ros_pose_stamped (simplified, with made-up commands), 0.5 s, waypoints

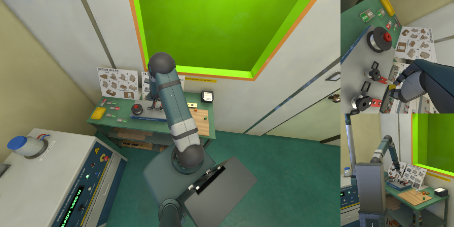R 610 -131 1033, 5 -43 -90, 92 36 -12, 2, tips 15 36 125, 15 62 126, 6 44 68. Base. Head -35 56. Camera -2 133 1797, 46 -32 -83, -57 -82 0
pose: {position: {x: 0.6101, y: -0.1309, z: 1.0329}, orientation: {x: 0.538, y: 0.812, z: -0.171, w: 0.146}}
gripper: {position: 0.0022}
thumb: {thumb_x: 0.0149, thumb_y: 0.0356, thumb_z: 0.1245}
index: {index_x: 0.0155, index_y: 0.0620, index_z: 0.1263}
middle: {middle_x: 0.0061, middle_y: 0.0436, middle_z: 0.0677}
base: {forward: 0.0000, left: 0.0000, turn_left: 0.000}
head: {pan: -0.609, tilt: 0.976}

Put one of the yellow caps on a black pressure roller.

pose: {position: {x: 0.6399, y: -0.1116, z: 0.9687}, orientation: {x: 0.519, y: 0.825, z: -0.170, w: 0.147}}
gripper: {position: 0.0000}
thumb: {thumb_x: 0.0169, thumb_y: 0.0431, thumb_z: 0.1225}
index: {index_x: 0.0165, index_y: 0.0540, index_z: 0.1233}
middle: {middle_x: 0.0061, middle_y: 0.0441, middle_z: 0.0661}
